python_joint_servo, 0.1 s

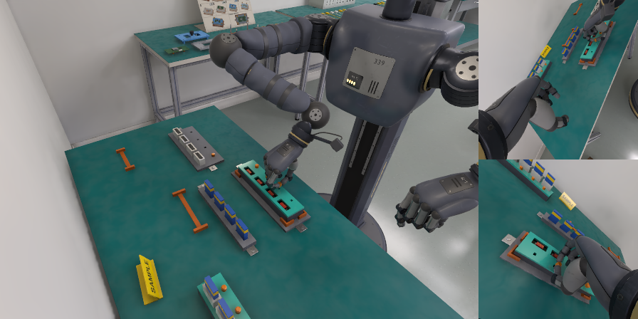R joints 91 15 -113 121 43 -90 122, 437 -11 48, 5 -1 -100, 99 -14 5, 1, tips 17 34 106, 19 57 108, 7 44 65, -10 42 58, -22 41 53. L joints 47 93 -42 126 100 -58 -9, 410 317 183, -1 1 -100, -74 67 2, 27, tips 15 -18 124, 15 -76 125, 7 -43 74, -10 -40 66, -21 -39 59. Torso joints 647. Base. Camera 919 356 646, -51 -57 -64, -75 66 1
right.servo_j([1.590, 0.263, -1.968, 2.120, 0.758, -1.578, 2.132])
right.gripper.move(0.001)
right.move_thumb(0.017, 0.034, 0.106)
right.move_index(0.019, 0.057, 0.108)
right.move_middle(0.007, 0.044, 0.065)
right.move_ring(-0.010, 0.042, 0.058)
right.move_little(-0.022, 0.041, 0.053)
left.servo_j([0.828, 1.617, -0.731, 2.205, 1.747, -1.006, -0.161])
left.gripper.move(0.027)
left.move_thumb(0.015, -0.018, 0.124)
left.move_index(0.015, -0.076, 0.125)
left.move_middle(0.007, -0.043, 0.074)
left.move_ring(-0.010, -0.040, 0.066)
left.move_little(-0.021, -0.039, 0.059)
torso.move(0.647)
base.move(0.000, 0.000, 0.000)

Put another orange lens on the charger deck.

right.servo_j([1.585, 0.262, -1.971, 2.116, 0.753, -1.576, 2.134])
right.gripper.move(0.000)
right.move_thumb(0.018, 0.037, 0.104)
right.move_index(0.019, 0.053, 0.106)
right.move_little(-0.021, 0.041, 0.053)
left.move_little(-0.022, -0.039, 0.060)
